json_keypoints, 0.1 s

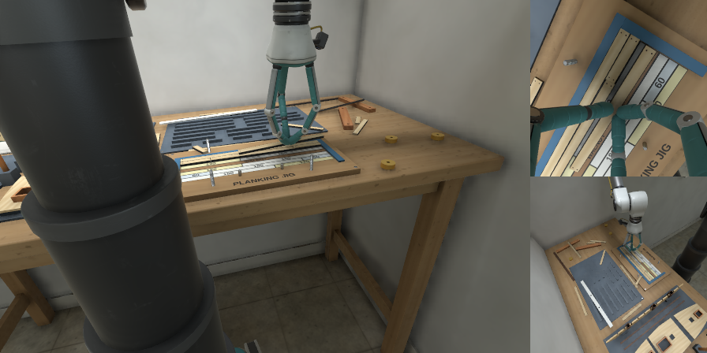R 233 -274 869, 8 0 -100, -99 10 -8, 2, tips 0 -13 198, 4 2 199, -4 2 199. Base. Camera -240 -78 1070, 84 -25 -49, -32 -95 -6
{"arm": {"points": [222.8, -274.6, 988.2, 243.9, -275.5, 869.6, 221.9, -273.3, 867.7], "thumb": [0.0, -13.1, 198.2], "index": [3.7, 2.3, 198.9], "middle": [-4.4, 2.3, 198.7]}, "base": [0.0, 0.0, 0.000]}

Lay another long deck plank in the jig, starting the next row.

{"arm": {"points": [222.6, -275.9, 987.6, 246.4, -275.9, 869.2, 220.4, -273.3, 866.9], "thumb": [0.0, -2.2, 194.3], "index": [-12.1, -6.7, 190.8], "middle": [11.5, -6.6, 191.5]}}
